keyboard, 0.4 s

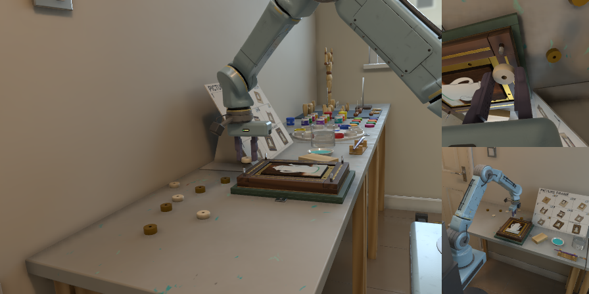R 38 216 918, 0 100 0, -90 0 44, 28. Base. Camera 304, -1 20 98, 100 7 0

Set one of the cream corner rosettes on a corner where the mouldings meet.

> a10 f8 s18 x28
